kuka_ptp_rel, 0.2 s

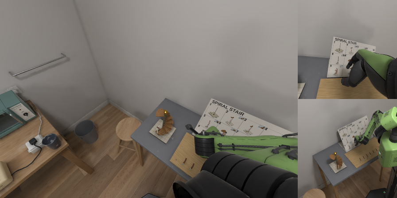R joints -50 69 141 -102 149, 248 -435 241, 28 -17 -94, -4 -99 16, 21, tips 15 22 124, 15 72 125, 6 43 74, -10 40 67. Torso joints 868. Base. Head -29 46. Camera 120 -39 825, 61 -33 -72, -48 -88 0

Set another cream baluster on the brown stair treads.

PTP_REL {A1 -1.56, A2 0.73, A3 -1.95, A4 7.63, A5 -5.89}
GRIP(9.6)
SET_thumb({thumb_x -0.4, thumb_y -0.5, thumb_z 0.1})
SET_index({index_x -0.5, index_y 0.7, index_z 0.1})
